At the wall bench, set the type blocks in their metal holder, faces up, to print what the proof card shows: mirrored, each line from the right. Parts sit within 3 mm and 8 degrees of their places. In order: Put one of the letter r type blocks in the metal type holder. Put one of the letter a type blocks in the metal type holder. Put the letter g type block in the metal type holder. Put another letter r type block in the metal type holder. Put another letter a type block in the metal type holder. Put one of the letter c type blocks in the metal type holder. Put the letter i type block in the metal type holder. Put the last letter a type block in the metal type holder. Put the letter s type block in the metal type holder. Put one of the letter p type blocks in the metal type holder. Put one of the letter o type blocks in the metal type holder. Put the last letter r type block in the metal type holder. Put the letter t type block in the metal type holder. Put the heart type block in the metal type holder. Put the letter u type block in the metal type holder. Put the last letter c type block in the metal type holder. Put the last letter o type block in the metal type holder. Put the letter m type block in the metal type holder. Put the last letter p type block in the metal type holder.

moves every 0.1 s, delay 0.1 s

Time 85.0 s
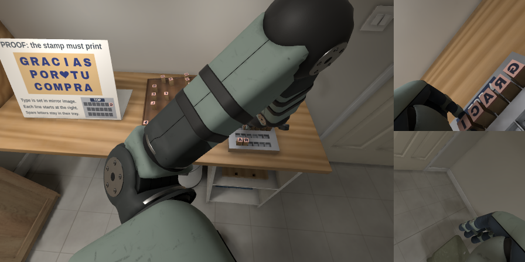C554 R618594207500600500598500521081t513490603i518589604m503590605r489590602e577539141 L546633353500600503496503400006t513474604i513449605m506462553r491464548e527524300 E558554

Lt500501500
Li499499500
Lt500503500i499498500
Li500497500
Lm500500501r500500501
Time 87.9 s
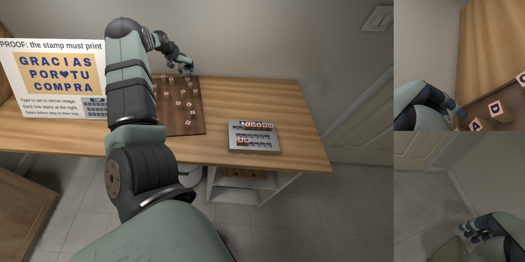C554 R619593207500600500598500521081t513490603i518589604m503590605r489590602e578539140 L486629421500600499412499452012t512478605i513443605m505464562r491466555e459552348 E558554

L500497499
hold
hold
hold
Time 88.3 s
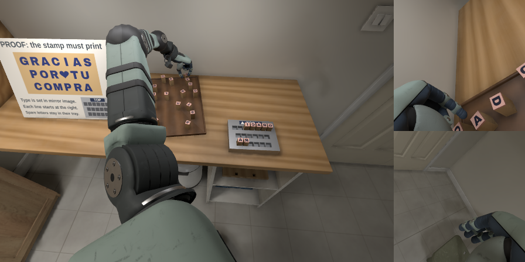C554 R619594207500600500598500521081t513490603i518589604m503590605r489590602e578539141 L485629422500600499412500453012t512478605i513443605m505464562r491466555e459554349 E558554

hold
L500499498
hold
L500498498
L500498498
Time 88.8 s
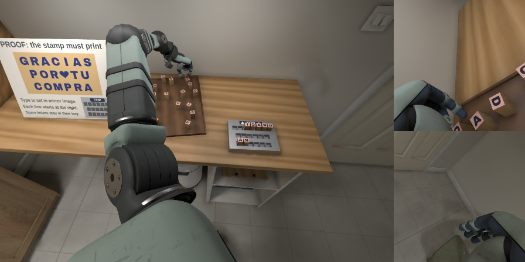C554 R619594207500600500598500521081t513490603i518589604m503590605r489590602e578539141 L485629422500600499412500453012t512478605i513443605m505464562r491466555e459554349 E558554

hold
hold
L504500498t500502500i500498500
L508503497
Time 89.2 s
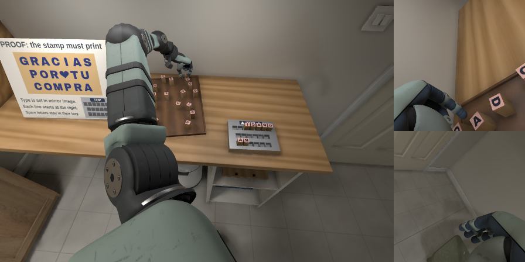C554 R619594207500600500598500521081t513490603i518589604m503590605r489590602e578539140 L485629422500600499412500453012t512478605i513443605m505464562r491466555e459554349 E558554

L507508497
L502512498
L499511499
L499509499
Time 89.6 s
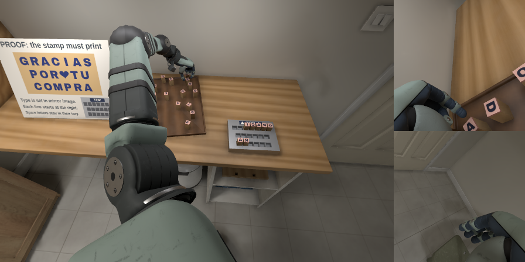C554 R619594207500600500598500521081t513490603i518589604m503590605r489590602e578539140 L487634421500600499412499453015t512480605i513442605m505464562r491466555e460556349 E558554

hold
hold
hold
L500499498
Lt500496500i499502500
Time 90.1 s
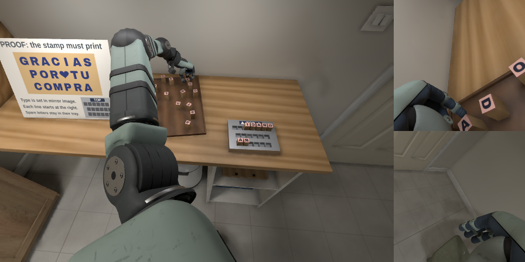C554 R619594207500600500598500521081t513490603i518589604m503590605r489590602e578539141 L487635421500600500412500453015t512480605i513442605m505464562r491466555e460557350 E558554

Lt501493500i500505500
L499499499t500493500i500505500
Lt500494500i500506500
Lt500494500i501506500
Lt500497499i500503499
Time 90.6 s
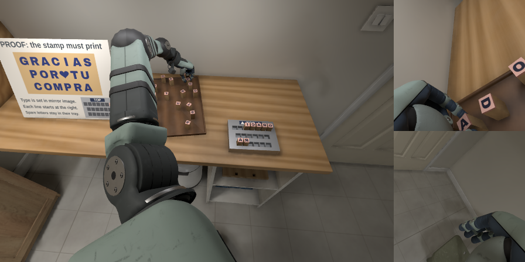C554 R619594207500600500598500521081t513490603i518589604m503590605r489590602e578539140 L487635422500600499412500453006t513473605i513446606m505464562r491466555e460557350 E558554

Lt501492497i501508497m500500499r500500499
Lt501487495i502512495m500500497r500500497
L500497499t501485494i502514495
L500490498t501485495m500500497
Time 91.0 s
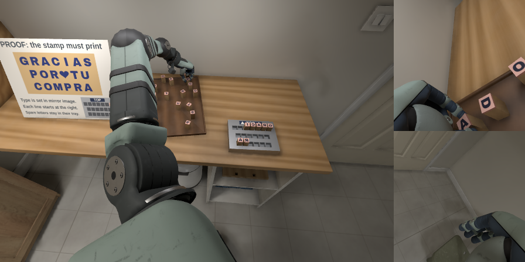C554 R619594207500600500598500521081t513490603i518589604m503590605r489590602e578539140 L487635422500600499412500453004t513472604i513448605m505463561r491466554e460557350 E558554

L500480498m500500497r500500498
L500470498r500500498
L501465497501499500500m500500497r500500498
L507469491500497500500
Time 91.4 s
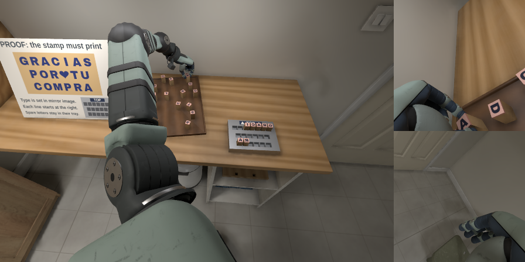C554 R619594207500600500598500521081t513490603i518589604m503590605r489590602e578539140 L487628421500600500412500453004t513472604i513448605m505463558r491466551e460552348 E558554

L515476483500494500500m500500497r500500498
L526486473500488500500
L534494464500483500500
L539499456500479500500m500499498r500499498
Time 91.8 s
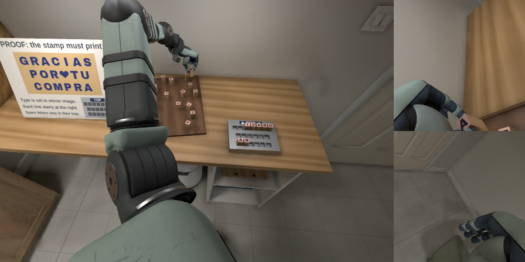C554 R619594207500600500598500521081t513490603i518589604m503590605r489590602e578539140 L495618414500600500419500442004t513472604i513448605m505463554r491466549e469532340 E558554

L541499450500476500500e535460470
L541500447500476500500
L540500446500476500500
L540500446499476500500r500499499
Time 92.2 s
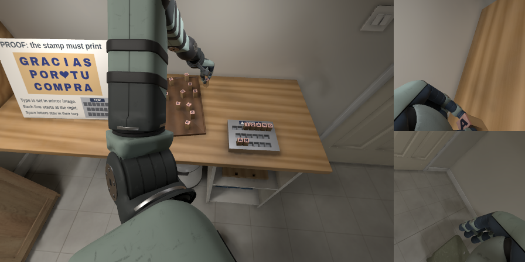C554 R619594207500600500598500521081t513490603i518589604m503590605r489590602e578539141 L512618394500600501443500418004t513472604i513448605m505462553r491465547e484517328 E558554

L540500445499476500500
L539501444499477500500
L537500444500478500500
L532500448500481500500
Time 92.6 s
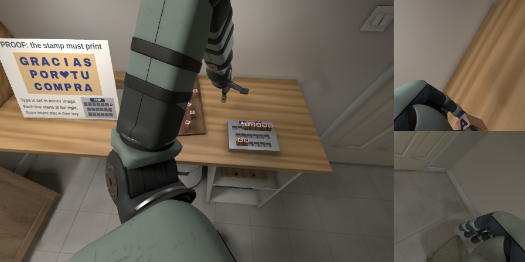C554 R619594207500600500598500521081t513490603i518589604m503590605r489590602e578539141 L527618374500600500470500405004t513472604i513448605m505462553r491464547e500512314 E558554

L526501455500484500500
L519506467499488499500
L512511478499492499500
L505508490
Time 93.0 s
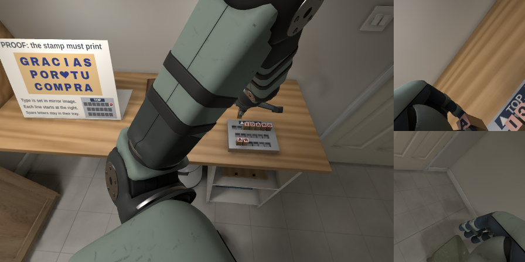C554 R618594207500600500598500521081t513490603i518589604m503590605r489590602e577539141 L539619356499600501492501400004t513472604i513448605m505462553r491464547e515513298 E558554

L501503497
L499500500
hold
hold
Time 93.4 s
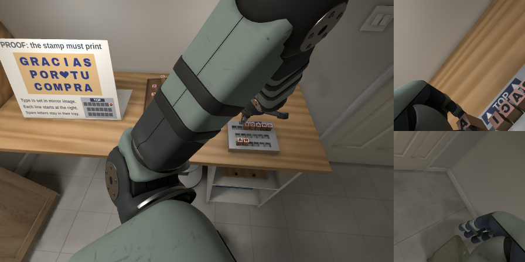C554 R618594207500600500598500521081t513490603i518589604m503590605r489590602e577539141 L541621353500600500496500400004t513472604i513448605m505462553r491464547e518514296 E558554

hold
L498500502
hold
hold
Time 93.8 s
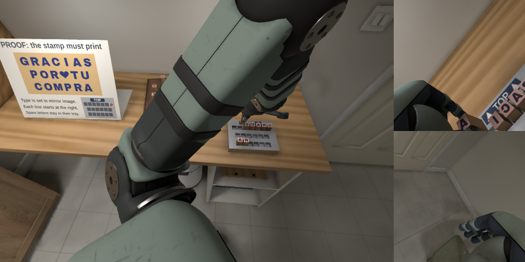C554 R618594207500600500598500521081t513490603i518589604m503590605r489590602e577539141 L541621353500600500496500400004t513472604i513448605m505462553r491464547e518514296 E558554

hold
L499504499501499500500
L499509498502498500500
L499515499502498500500
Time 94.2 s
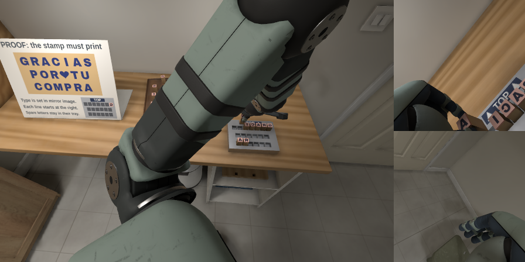C554 R618594207500600500598500521081t513490603i518589604m503590605r489590602e577539141 L541623353500600501497501400004t513472604i513448605m505462553r491464547e519515296 E558554

L499518500
L499516500
L499512500
L499509500
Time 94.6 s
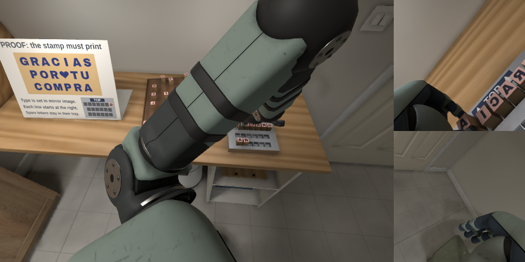C554 R618594207500600500598500521081t513490603i518589604m503590605r489590602e577539141 L541629353499600502498502400004t513472604i513448605m505462553r491464547e524520298 E558554

L499508500
L499506501
L499505501
hold
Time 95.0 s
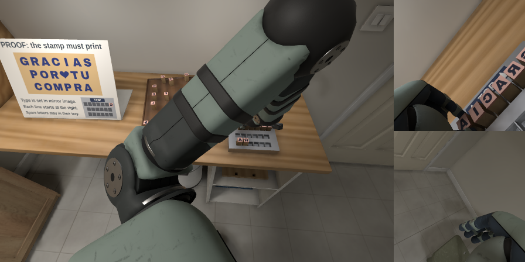C554 R618594207500600500598500521081t513490603i518589604m503590605r489590602e577539141 L541632353499600502498502400004t512472604i513448605m505462553r491464547e526522299 E558554

L498501500
hold
hold
Lt502489497i502510497r500499500
Lt501496499i501503499r500499500
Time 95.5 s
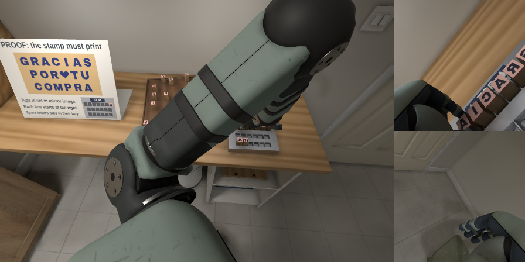C554 R618594207500600500598500521081t513490603i518589604m503590605r489590602e577539141 L541633353499600502498502400005t513473604i513447605m505462553r491464547e527523299 E558554

Lt500501500i500499500r500501500
Lr500501500
Lt500501500
Lt500501500i500499500
Lt500503500i500497500
hold
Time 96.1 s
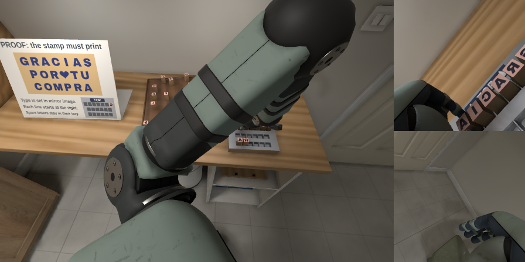C554 R618594207500600500598500521081t513490603i518589604m503590605r489590602e577539141 L541633353499600502498502400008t513474605i513445605m505462553r491465547e527523299 E558554

Lt500503500m500500501r500500501
Li500501500m500501505r500501504
L499498500i500501500m500502506r500501506
L499493500m500501506r500501506
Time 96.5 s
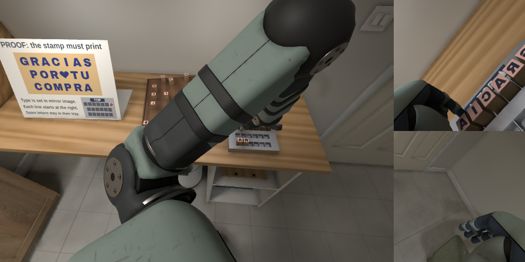C554 R618594207500600500598500521081t513490603i518589604m503590605r489590602e577539141 L541633353499600502498502400011t512477604i513444605m505464557r492466550e526523299 E558554

L499487500m500500504r500501505
L498480500i500499500m500499503r500500503
L498476501500501500500m500500502
L496479502500505500500m500500502
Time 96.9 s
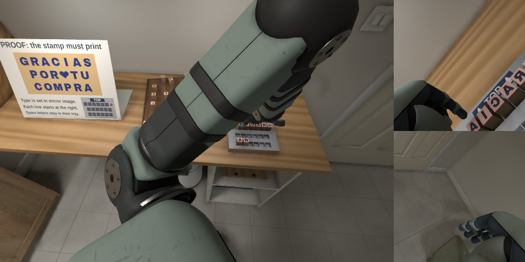C554 R618594207500600500598500521081t513490603i518589604m503590605r489590602e577539141 L541625353500600502497502400012t512478604i513443605m505464561r492466555e522518296 E558554

L493486502500509500500
L490493504500516500500
L486497506500522500500
L483499507500526500500
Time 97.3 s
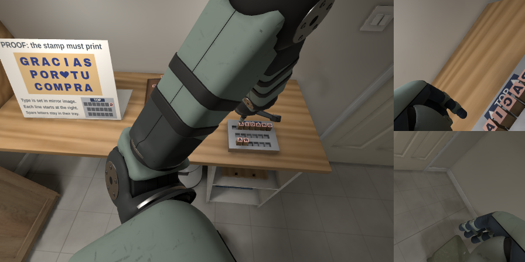C554 R618594207500600500598500521081t513490603i518589604m503590605r489590602e577539141 L538622354500600503480502402012t512478604i513443605m505464562r492466555e516514298 E558554

L482500508500529500500
L481500508500530500500
L481500508500531500500
L481500507500531500500
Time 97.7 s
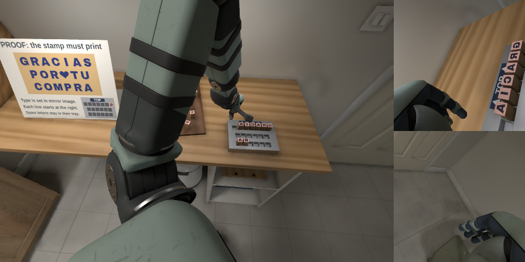C554 R618594207500600500598500521081t513490603i518589604m503590605r489590602e577539141 L531622357501600502443502418012t512478604i513443605m505464562r492466555e499510312 E558554

L481500507500531501500e457507525
L482500507500531501500e479507515
L483499507500531501500e498508511
L483499506500531500500e500509512
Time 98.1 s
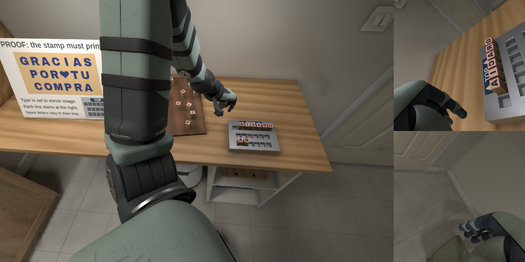C554 R619594207500600500598500521081t513490603i518589604m503590605r489590602e578539141 L524622360501600501413501451012t512478604i513443605m505464562r492466555e482513322 E558554

L482499506500531500500e493511515
L481500507500531500500
L481500507500530500500
L482500506500530501500
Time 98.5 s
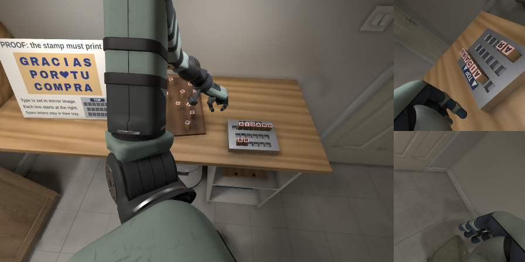C554 R619594207500600500598500521081t513490603i518589604m503590605r489590602e578539141 L517622363501600500400501494012t512478604i513443605m505464562r492466555e479517328 E558554

L483500506500530501500
L483500506500531501500
L483501506500530500500
L483501506500530500500
